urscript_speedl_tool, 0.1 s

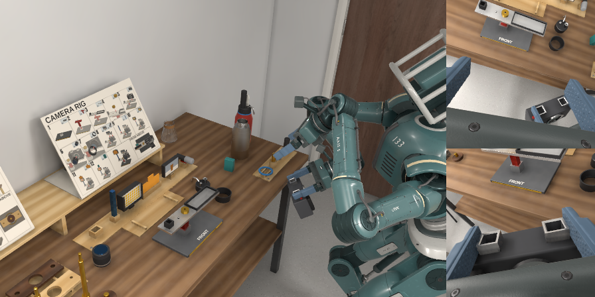R 281 917 1242, -86 50 -6, -5 4 100, 93. L 216 694 1136, -57 77 29, 45 -1 89, 110. Base. Camera 1120, 3 53 85, 100 -5 0

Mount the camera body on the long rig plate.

speedl(in_tool([0.000, 0.000, 0.000, 0.00, 0.00, 0.00]), a=5) # right
rq_move(81) # right
speedl(in_tool([0.000, 0.000, 0.000, 0.00, 0.00, 0.00]), a=5) # left
rq_move(0) # left
set_base([0.063, 0.170, -0.26])
